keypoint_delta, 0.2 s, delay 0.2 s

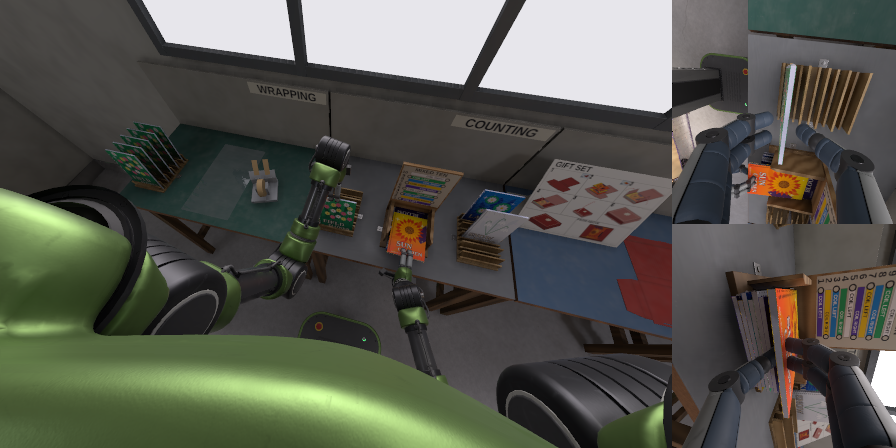R 263 816 304, 26 28 92, 7 -96 27, 0, tips 0 -10 146, 12 8 144, -12 8 145. L 2 656 471, -3 99 -12, 22 12 97, 25, tips 0 22 146, 12 -20 147, -12 -20 146. Base. Camera 1693, 0 88 47, 100 0 0

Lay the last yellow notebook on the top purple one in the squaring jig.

R501511505500505499500497502t500498500i500502500m500502500 L500500500501501505499500496t500500500i500500499m500500500 B500500500
